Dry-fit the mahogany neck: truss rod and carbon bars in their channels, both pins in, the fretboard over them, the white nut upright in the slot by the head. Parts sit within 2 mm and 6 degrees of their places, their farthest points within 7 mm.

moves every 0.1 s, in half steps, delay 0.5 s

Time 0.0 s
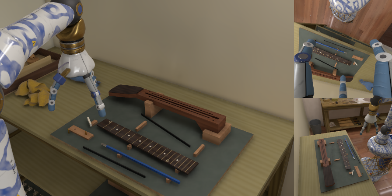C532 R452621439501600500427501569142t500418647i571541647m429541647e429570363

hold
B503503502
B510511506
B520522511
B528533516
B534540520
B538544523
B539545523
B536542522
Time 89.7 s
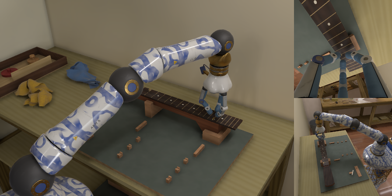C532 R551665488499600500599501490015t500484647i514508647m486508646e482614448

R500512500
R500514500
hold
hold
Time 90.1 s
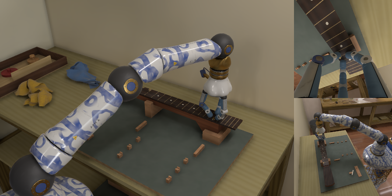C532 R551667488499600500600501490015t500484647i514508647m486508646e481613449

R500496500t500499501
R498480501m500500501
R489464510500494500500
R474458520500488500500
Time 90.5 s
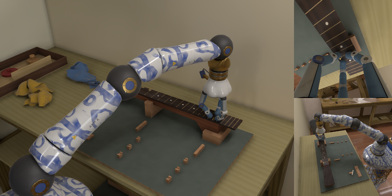C532 R551668488500600501600500490015t500485646i513508646m486508646e481613449

R454466537500478500500
R437476553500468500500
R429484559500462500500
R428490560500462500500
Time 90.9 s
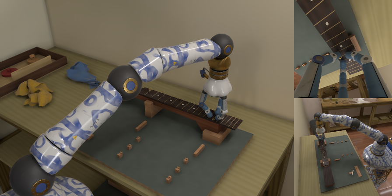C532 R551666488500600500600501490016t500484647i514508647m486508647e481613449

R429494559500462500500
R428496560500462500500
R428500560500464500500
R429500558500464500500
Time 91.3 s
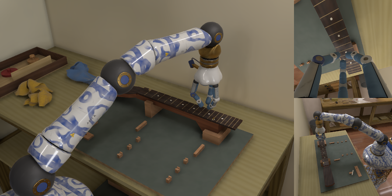C532 R542659495500600500600500506016t500484647i514508647m486508647e475608451

R429502558501462502500
R429506559501462502500
R429508559500462500500
R429510558500464500500
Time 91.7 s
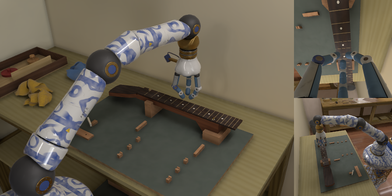C532 R526658508500600500594500534016t500484647i514508647m486508647e466603455

R432512556501464502500
R439516552501466502500
R454518537500478500500
R472518524500488500500
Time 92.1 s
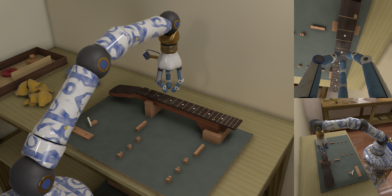C532 R511659521500600500581500559016t500484647i514508647m486508647e459602460

R488518511
R497516504
R499514498
R499512498
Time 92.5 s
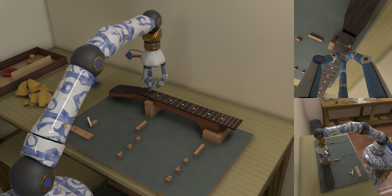C532 R497661533500600500562500578016t500484647i514508647m486508647e454604465

R500512500
R500512500
R500512500
R500516500
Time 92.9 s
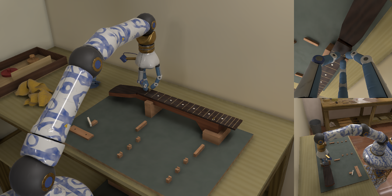C532 R493665536500600500558500581016t500484647i514508647m486508647e452605467

Rm499500500
Rt500500499
hold
hold
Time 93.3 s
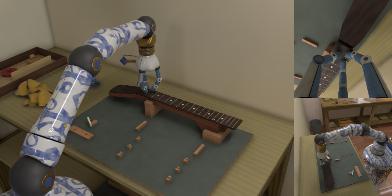C532 R493668536500600500558500581016t500484647i514508647m487508647e452605467

R500496500t500498500i503502500m497501500
R497478499t500497501m497502501
R482466491500504500500t500498501
R461464482500510500500m500501500e464458478
R434480469500518500500e444438466
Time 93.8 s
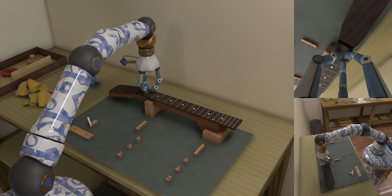C532 R493668536500600500558500581015t500484646i513508646m486508646e452605466

R414498461500524500500
R404510455500528500500i499500500
R402516454498528501500
R404522455498528501500
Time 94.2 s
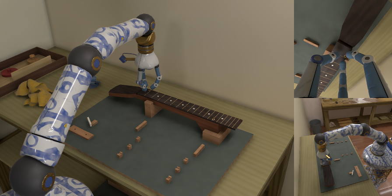C532 R491665535500600500559500581021t500482647i516509646m484509647e451603465

R404526455498528501500
R404530455498528501500
R408532458498526501500
R414536461500526500500
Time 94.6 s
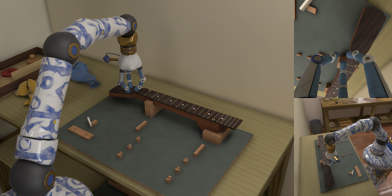C532 R474663528500600501572499570021t500482647i516509646m484509646e438589456

R425536465500524500500
R447532476498516501500
R470526486
R487516493
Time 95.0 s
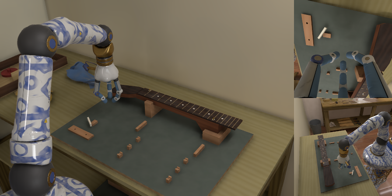C532 R454669518500600501585500553021t500482647i515509646m484509646e427581446

hold
hold
hold
R500500500500502500500
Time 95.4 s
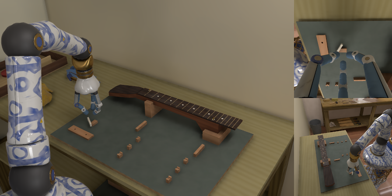C532 R438677510500600501592499539020t500482647i515509646m484509646e422578441

hold
R500500500500500500500
hold
hold
R502508499
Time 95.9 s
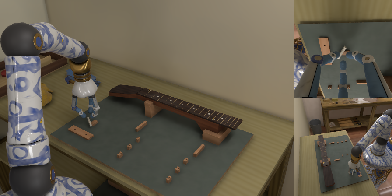C532 R437679510500600500592500539020t500482647i515509646m484509646e422578441

R503518496
R503522496
R503520496
R501518497
R500516500
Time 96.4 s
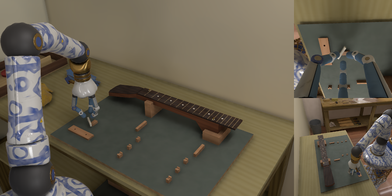C532 R437679510500600500592500538020t500482647i515509646m484509646e421578441

R500510500500502500500
hold
hold
hold
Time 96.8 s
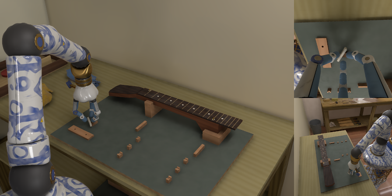C532 R437683509500600500592500538020t500482647i515509646m484509646e422578442

Rt500506499i497498500m504497500
hold
Rt500505500i497498500
Rt500504500i496498500m504497500
Rt500499500i496497500m504497500
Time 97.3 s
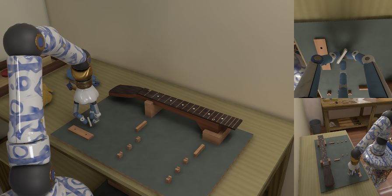C532 R437685509500600500593500537020t500482647i515509646m484509646e422579443

Ri496497500m500500499
Ri495497500
Ri495497500m499501500
Ri497498499
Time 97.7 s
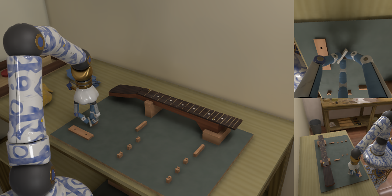C532 R437685509500600500593500537012t500487647i513508646m488507647e422579443

Rt500505498i495497496m505497498
Rt500509496i491494493m510494494
Rt500511495i488492492m513492492
Rm510494494
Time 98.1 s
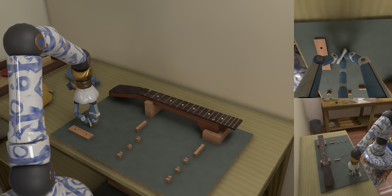C532 R437685509500600500593500537010t500485647i509506647m488507646e422579443

Rt500510495m508494495
Ri490492493
hold
hold
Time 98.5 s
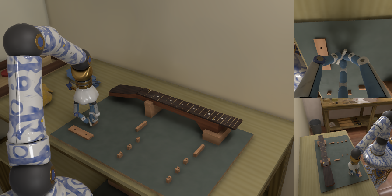C532 R437685509500600500593500537004t500487646i506505646m492505645e422579443

Ri491491493
hold
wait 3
Ri492490493
hold
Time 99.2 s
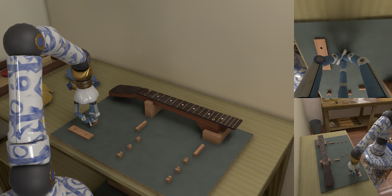C532 R437685509500600500593500537003t500487646i506504645m492505645e422579443

Rt500511495m507493496
hold
hold
hold
hold
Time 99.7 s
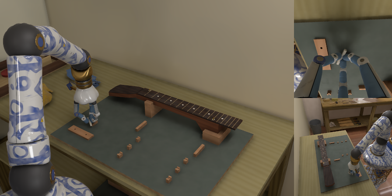C532 R437685509500600500593500537003t500487646i506504645m492505645e422579443

hold
R505484502t500511494i493490493m506494495
R513468507500498500500
R522464511502488499500
R527468517501478497500
R527476517501470497500
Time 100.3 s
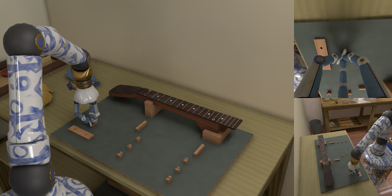C532 R437685509500600500593500537003t500487646i506504645m492504645e422579443

R524482517503464496500
R525484514502464495500i493489494m505494496
R525484514502464495500
R524486517502464495500
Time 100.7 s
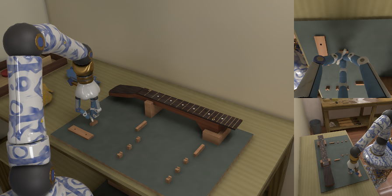C532 R440680510500600501591500541003t500487646i506504645m492504645e423578442

R524488517502462495500
R525488514502462495500
R524488515500464496500
R524488517500464496500
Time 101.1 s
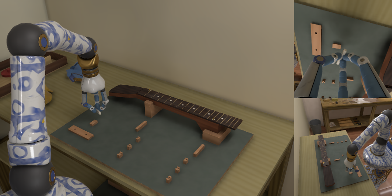C532 R445676514503600502579496562003t500487646i506504645m492505645e425579443

R526488516502464495500
R526488516502464495500t500512494i494489494m504494497
R526490516499464494500
R526490516499464494500
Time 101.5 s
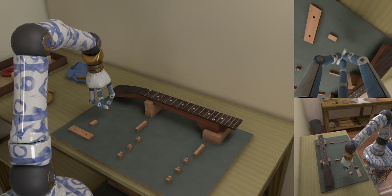C532 R451673517506600504558493581003t500487646i506504645m492504645e427579444

R526490516501464493500
R526490516501462493500
R526492516499462494500
R526492516498464492500
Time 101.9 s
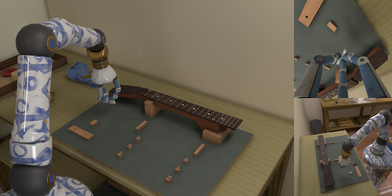C532 R456670521508599507534491594003t500487646i506504645m492504645e429580445

R526490516498464492500
R526492516498464492500
R527492517498464492500
R527494517498464492500
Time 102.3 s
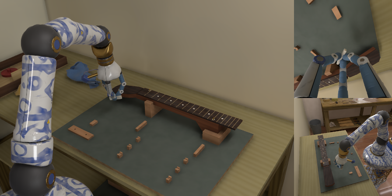C532 R462668524511599509507490599004t500487646i506504645m492505645e432581446

R526494516498464492500
R526494516498464492500t500512493m503493497
R526494516496464493500
R527494517496464493500
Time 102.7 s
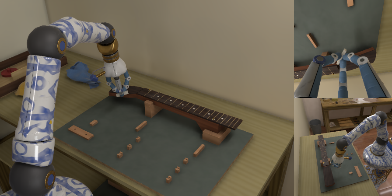C532 R467666528514598510479493597004t500487646i506504645m492505645e434583448

R527496517497464490500
R526500516497466490500
R526500516497466490500
R525506514496474493500
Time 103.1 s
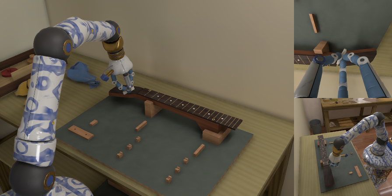C532 R473665532517598512453497588004t500487646i506504645m492504645e437585450

R520508512498486496500
R511506508499494498500
hold
hold
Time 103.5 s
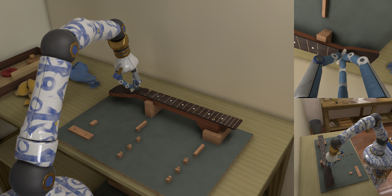C532 R479664536519597514431503573004t500487646i506503645m492504645e441587452

hold
hold
hold
Ri494490495
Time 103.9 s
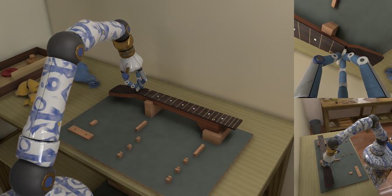C532 R483666538521597515422507563004t500487646i506503645m492504645e443590455

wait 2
R500504500503498501500
R500510500504498503500
R500508500
R500506500
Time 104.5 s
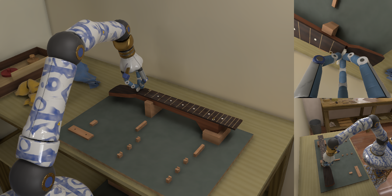C532 R483666538521597515422507563004t500487646i506503645m492504645e443590455

R500504500
R500504500
hold
R498502501
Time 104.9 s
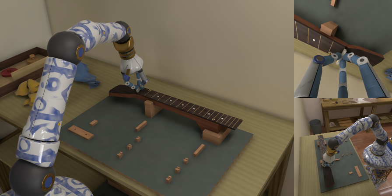C532 R483667538520597517422505562004t500487646i506503646m492504645e444589454

R500502500
R500504500
hold
hold
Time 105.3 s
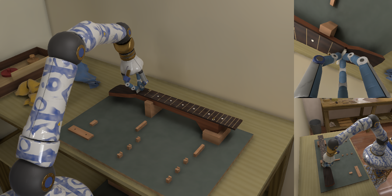C532 R483668538520597517422505562004t500487646i506503646m492504645e444589454

hold
hold
hold
R499500498
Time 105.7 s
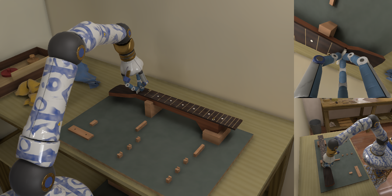C532 R483668538520597517422505562004t500487646i506503646m492504645e444590454

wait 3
Rt500507497i497495497m501496499
Rt500499500i499500500m501500500
Ri501500500m499500500
Rt500498500i502500500m498501500
Rt500498500i502500500
Rt500498500i503501500m497501500
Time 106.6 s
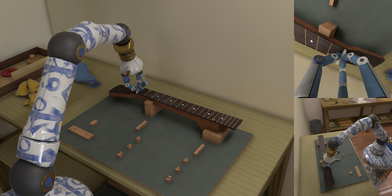C532 R483668538520597517422505562004t500487646i506503646m492504645e444589454

Rt500498500
hold
hold
Rt500499500
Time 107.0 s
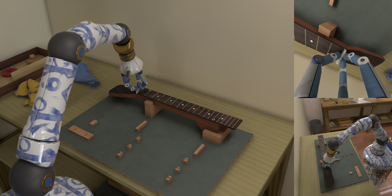C532 R483668538520597517422505562007t500485646i507505646m491505645e444589454

hold
Rt500499500
hold
R499494498497498504500
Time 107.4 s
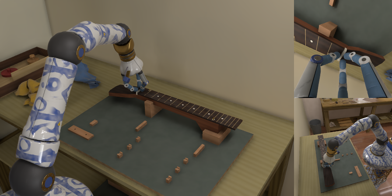C532 R483668538520597517422505562012t500483645i510506646m488506645e444589454

R498486496493498508500t500501500
R499478498486498512500i504502500m499501500
R502476499482496514500t500501501i505502500m498502501
R509484500481496516500m498502501
R520492499481498516500t500500501i502502501m498501501
R522502500486498512500i501501501
R514510502
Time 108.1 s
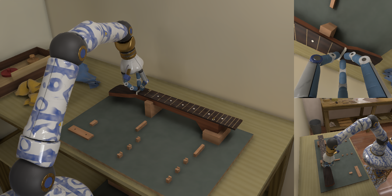C532 R483667538516598513421504561012t500483645i510506646m488506645e445590455

R504512500497500504500m499501500
R502510499
R500510500500500500500
R500510500
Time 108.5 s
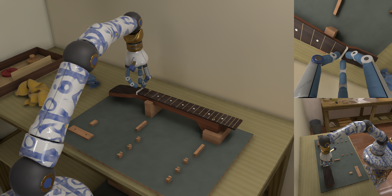C532 R485663537505600500419504559017t500483646i514508646m486508646e450599462

R500512500
R500514500
R500510500
R500510500m500500501
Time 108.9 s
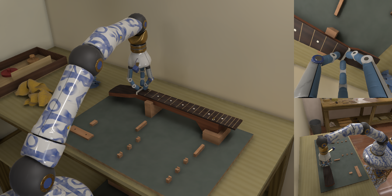C532 R486666538502600498419503559018t500483647i515509647m485509646e453603465

Ri502501501
hold
Ri503502502m498501502
R502508499t500497500i505503502m496503502
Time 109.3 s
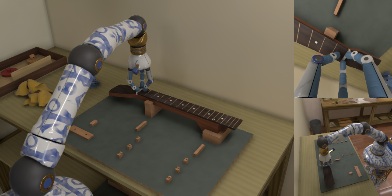C532 R486668537503600498419503558017t500483647i513508646m485508646e453603464

R502494499t500492500i511507502m490506502
R500478500t500487500i518511501m483510501
R495452496501500502500t500484500i519511500m480511500
R492430489t500483500i515508499m484509499
R492420484501500502500i508504500m491505500
R487422484501500502500
R490442485501500502500m499500500
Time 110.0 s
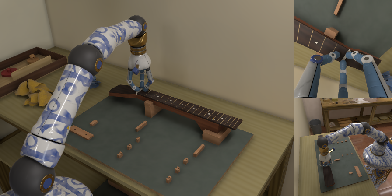C532 R486667537503600498419503559023t500480647i517510647m484510647e453603464

R493462490
R497482495
R499494498
hold
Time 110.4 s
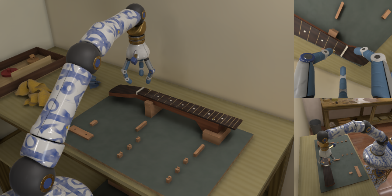C532 R485654536502600499419502559066t500460647i536520647m464521647e452600462

hold
hold
hold
hold
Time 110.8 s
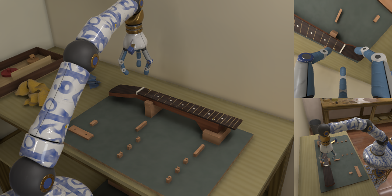C532 R483645533501600500419501559068t500458647i537521647m463521647e451598461

hold
hold
hold
hold
